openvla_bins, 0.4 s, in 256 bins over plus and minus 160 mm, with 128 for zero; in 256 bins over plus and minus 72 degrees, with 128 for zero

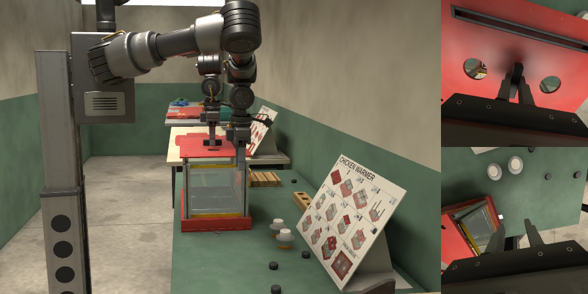R 61 54 1266, 0 98 20, 10 20 -98, 41. L -31 -18 1537, 0 98 20, 9 20 -98, 16. Base. Camera 566, 0 -98 -20

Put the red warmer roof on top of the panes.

128 128 128 128 128 128 96 127 136 130 128 128 128 3 128 128 128
